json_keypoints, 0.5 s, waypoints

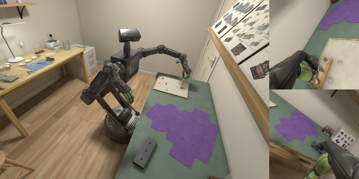R 256 -440 251, 0 0 -100, 100 0 0, 96, tips 15 -12 123, 21 106 124, 4 106 125, -13 107 122, -28 104 102. L 570 327 110, 0 1 -100, -88 47 0, 7, tips 15 -35 124, 24 -58 125, 6 -57 126, -10 -42 57, -22 -41 52. Base. Camera 588 -1036 835, -32 73 -60, 89 45 6
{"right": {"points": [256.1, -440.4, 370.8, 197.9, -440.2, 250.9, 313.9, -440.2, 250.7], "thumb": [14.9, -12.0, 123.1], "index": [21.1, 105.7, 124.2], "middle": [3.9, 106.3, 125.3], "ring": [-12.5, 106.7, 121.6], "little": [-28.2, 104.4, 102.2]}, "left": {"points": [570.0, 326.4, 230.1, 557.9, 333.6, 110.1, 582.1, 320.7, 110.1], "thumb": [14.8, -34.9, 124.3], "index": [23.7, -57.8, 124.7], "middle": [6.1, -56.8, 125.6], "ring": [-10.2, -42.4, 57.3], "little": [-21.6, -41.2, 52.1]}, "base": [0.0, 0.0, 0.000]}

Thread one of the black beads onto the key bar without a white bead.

{"right": {"points": [256.0, -440.4, 370.8, 197.9, -440.2, 250.9, 313.9, -440.3, 250.8]}, "left": {"points": [570.0, 325.4, 230.8, 561.2, 330.9, 110.8, 578.8, 321.5, 110.7], "thumb": [14.3, -43.2, 121.7], "index": [23.1, -55.1, 123.9], "middle": [6.5, -51.7, 123.5], "ring": [-10.5, -41.9, 57.0], "little": [-21.2, -41.1, 52.0]}, "base": [-0.2, 0.1, 0.000]}
